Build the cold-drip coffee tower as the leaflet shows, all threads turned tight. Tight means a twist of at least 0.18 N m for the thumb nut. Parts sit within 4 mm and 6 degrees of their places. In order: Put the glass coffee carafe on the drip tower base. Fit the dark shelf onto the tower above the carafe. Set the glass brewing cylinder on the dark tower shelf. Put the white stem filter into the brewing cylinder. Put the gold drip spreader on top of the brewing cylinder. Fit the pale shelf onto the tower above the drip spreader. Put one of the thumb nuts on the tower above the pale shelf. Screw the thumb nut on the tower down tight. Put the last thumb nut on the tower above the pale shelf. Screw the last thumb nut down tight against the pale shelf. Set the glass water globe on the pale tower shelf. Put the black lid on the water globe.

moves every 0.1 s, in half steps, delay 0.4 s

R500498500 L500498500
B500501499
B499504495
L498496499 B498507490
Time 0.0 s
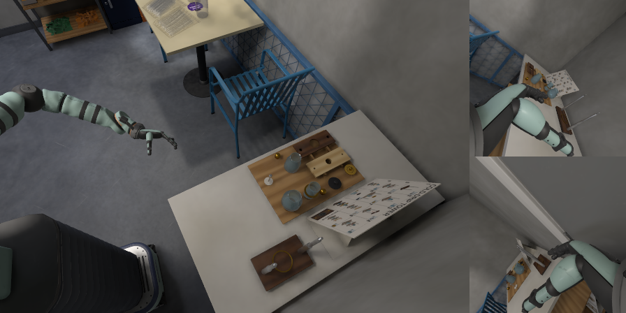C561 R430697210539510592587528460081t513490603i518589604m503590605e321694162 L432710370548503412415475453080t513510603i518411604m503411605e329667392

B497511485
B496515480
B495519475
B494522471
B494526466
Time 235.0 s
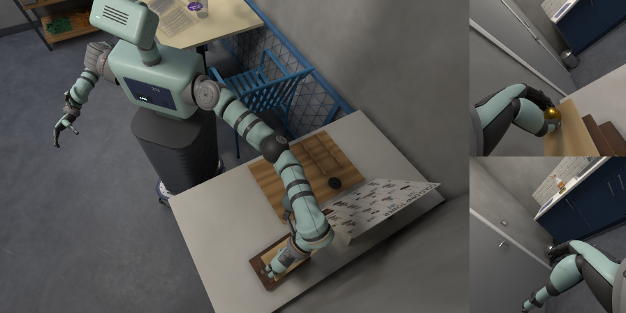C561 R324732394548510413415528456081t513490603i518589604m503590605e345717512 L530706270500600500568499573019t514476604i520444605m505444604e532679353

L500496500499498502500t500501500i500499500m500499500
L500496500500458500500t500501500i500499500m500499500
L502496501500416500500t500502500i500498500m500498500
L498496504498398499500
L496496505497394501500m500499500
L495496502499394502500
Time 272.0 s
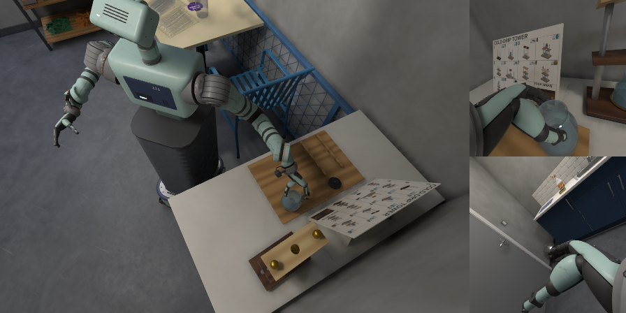C561 R324732394548510413414527456081t513490603i518589604m503590605e345717512 L563749338487584448403500526049t513493605i520432605m506431605e524738433

L496470498
L494458498
L489446491
L482434486500502500500
L476422479
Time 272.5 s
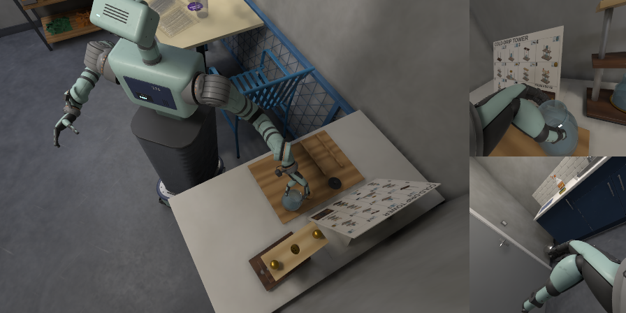C561 R325732394548510413414527456081t513490603i518589604m503590605e345717512 L563745338487584448403500525048t513492605i520432605m505431605e525737433

L470414473500502500500
L467408469500504500500
L468404467500506500500
L471404466500506500500
L473404465500506500500
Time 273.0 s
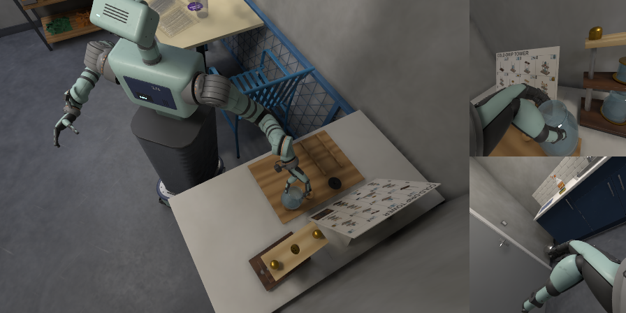C561 R325732394548510413414527456081t513490603i518589604m503590605e345717512 L557727333486584448404500527048t513492605i520432605m505431605e534732424

L475404461500506500500
L477404456498508499500
L481408451498508499500t501467492i499518497m500518496
L484414444500508500500
L488422434500510500500
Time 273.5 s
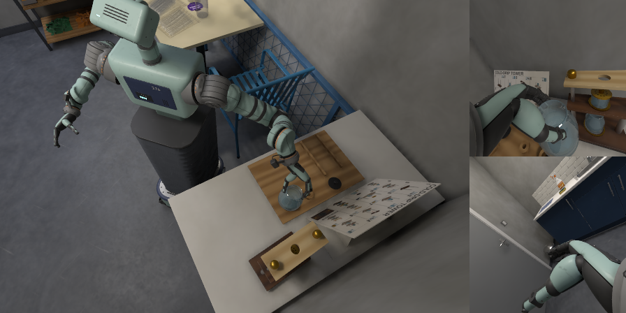C561 R325732394548510413414527456081t513490603i518589604m503590605e345717512 L550701324483585449405500532048t513492605i520432605m505431605e549713408

L494432426498510499500e497438434
L498450417498510499500e489454437
L501466409497510501500
L506484412498510499500
L508502419498510499500
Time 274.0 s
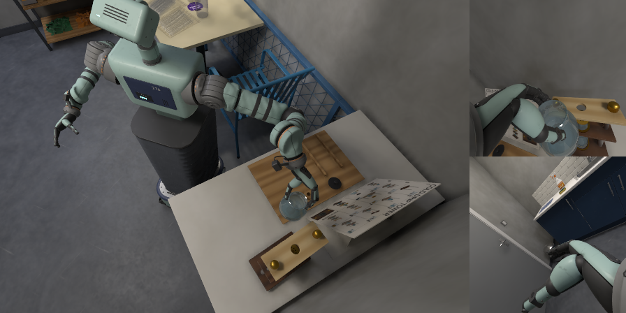C561 R325732394548510413414527456081t513490603i518589604m503590605e345717512 L546680307479585451408500540048t512492604i520432605m505431605e553690391

L507514436496508498500
L505520457496506498500
L501522477
L499518491
L498508499
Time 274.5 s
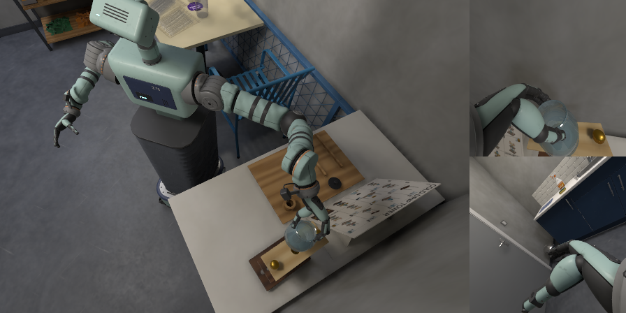C561 R325732394548510413414528456081t513490603i518589604m503590605e345716512 L548677284475585453412500548048t511492604i520432605m505431605e550680378

hold
hold
L497496501t504467492
hold
L497496501503502499500
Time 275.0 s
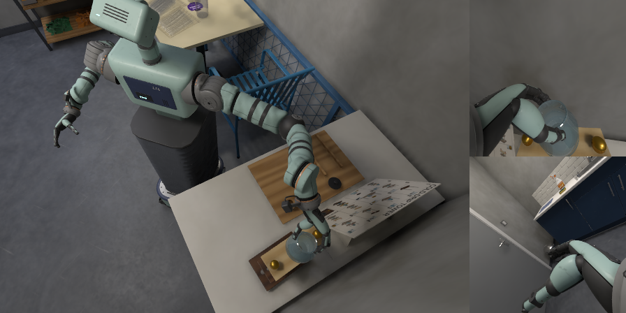C561 R325732394548510413414527456081t513490603i518589604m503590605e345716512 L548681281474584453413501549048t511492604i520432605m505431605e549682377

L497498501505502498500
L497498503506500496500
L497498503504500495500
L497502501503500497500
L497504501
L499506502
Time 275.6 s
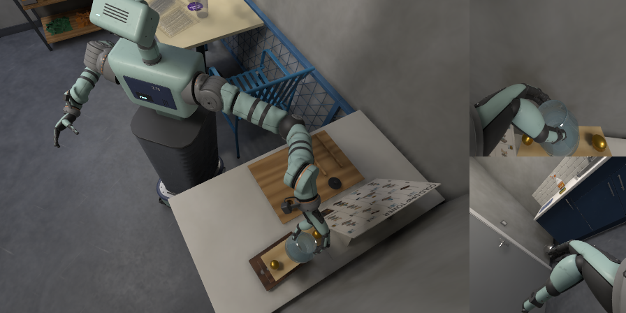C561 R325732394548510413414527456081t513490603i518589604m503590605e345716512 L548682281475586456413500549048t513492604i520432605m505431606e549681376

L498506504
L498506504
L499506502
L497506501
L497506501
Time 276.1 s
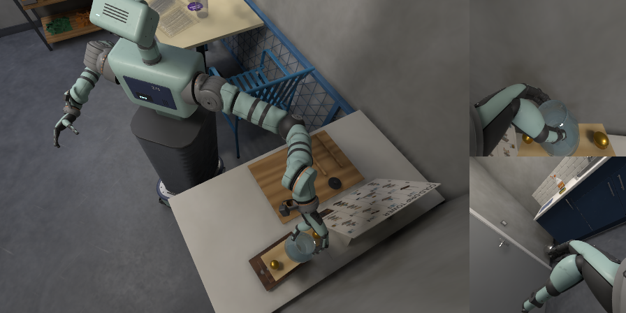C561 R325732394548510413414528456081t513490603i518589604m503590605e345716512 L548685281476587457413501549048t513492604i520432605m505431606e549682376

L499506502
L498506504
L497504503
L497502501
hold
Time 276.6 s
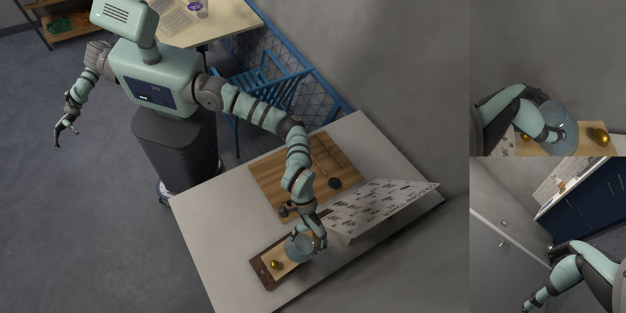C561 R325732394548510413414528456081t513490603i518589604m503590605e345716512 L548688281476587457413501549048t513492604i520432605m505431606e549684377

hold
hold
L499500502t502474496i499514498m499514497
L499502502t500491500i500505500m500505500
L500500500t500501500i500499500m500499500
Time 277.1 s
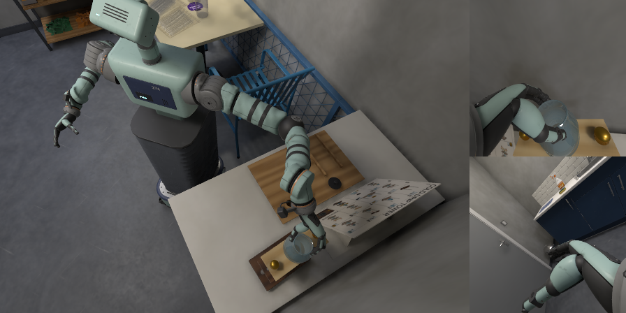C561 R324732394548510413414528456081t513490603i518589604m503590605e345716512 L548689281476587457413501549048t513492604i520432605m506431605e549684377

L500498500t500501500
L498490499t500501500i499498500m500497500
L498478499t500501500i500498500m500497500
L499468502t500505500i500494500m500494500
L499462502t500509499i500489500m500490500
L497466501t500507500
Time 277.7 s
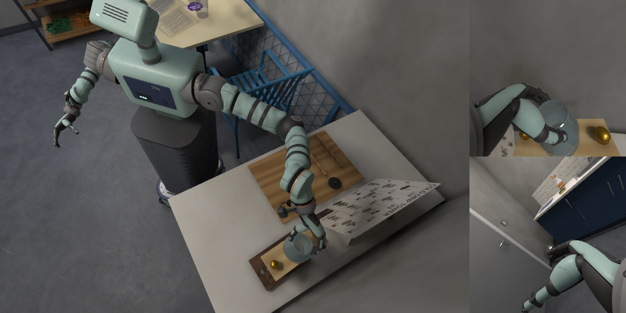C561 R324732394548510413414528456081t513490603i518589604m503590605e345716512 L548689281476587457413501550053t513496605i521430605m506430606e549684377

L497474501t500503500
L499484502
hold
hold
hold
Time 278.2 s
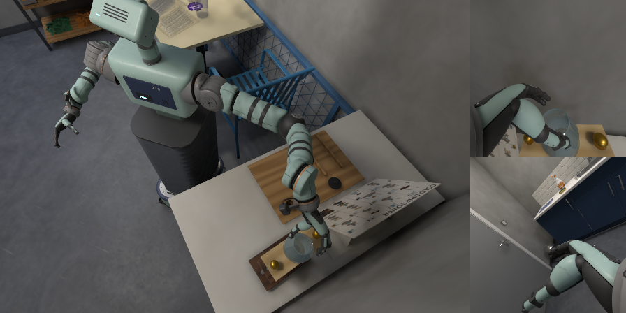C561 R324732394548510413414528456081t513490603i518589604m503590605e345716512 L548681281476587457413501549071t513503604i520419605m506420606e549679376

hold
hold
L497496503
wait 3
Li499500500m499501500
Lt500501500i498498500m499513497
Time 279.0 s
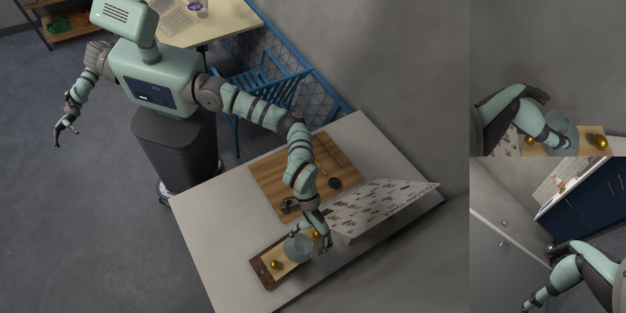C561 R324732394548510413414528456081t513490603i518589604m503590605e345716512 L548680281476587457413501550071t513503604i520419605m506419606e549679376

Lt500504500i495495500m498534484
Lt500507499i494493499m499540469
Lt500507499i494494499m501530463
Lm501514474
hold
Lm500502494
hold
